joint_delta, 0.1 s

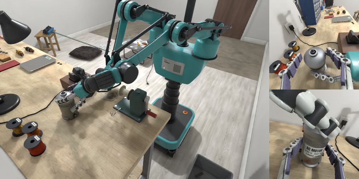R joints 5 71 156 16 13 164, 847 -229 946, 97 -2 -22, -2 -100 0, 76. L joints -15 80 109 54 59 110, 847 -224 1018, 31 -81 -50, -93 -36 0, 89. Torso joints 247. Camera 1117 377 1514, -63 -45 -63, -59 81 1

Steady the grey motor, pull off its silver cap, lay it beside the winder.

R499501499503501498484 L497500507495489510500
